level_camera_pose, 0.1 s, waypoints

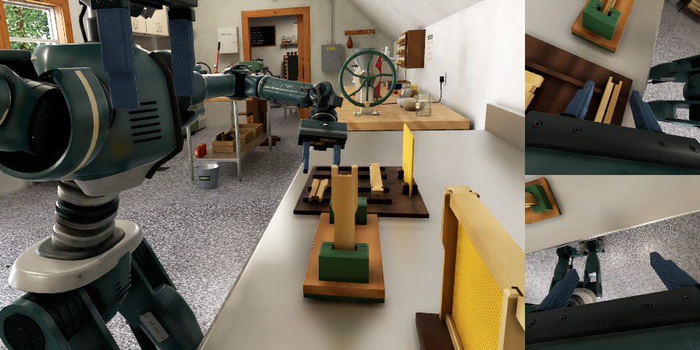R -95 18 408, -1 100 1, -22 1 -98, 110. L 121 239 973, -14 71 -69, -99 -13 7, 56. Base. Camera 1224, -1 25 97, 100 4 0
R476505352499600501478501402110 L530560493486571431401487507056 B500500500

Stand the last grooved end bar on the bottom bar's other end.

R476505352500600500479500402110 L530563498486571431402500520056 B500499500
